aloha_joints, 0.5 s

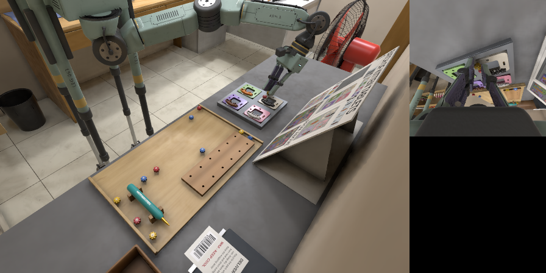R joints -67 104 104 45 -130 -109 -49, 673 379 46, -16 -42 -89, 93 -36 0, 14. Torso joints 570. Base. Camera 996 -302 520, -48 50 -72, 70 72 3
[-1.169, 1.822, 1.810, 0.790, -2.267, -1.901, -0.859, 0.12, 0.570, 0.000, 0.000, 0.000]

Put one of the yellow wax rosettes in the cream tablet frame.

[-1.119, 1.842, 1.824, 0.739, -2.235, -1.962, -0.847, 0.08, 0.570, 0.000, 0.000, 0.000]
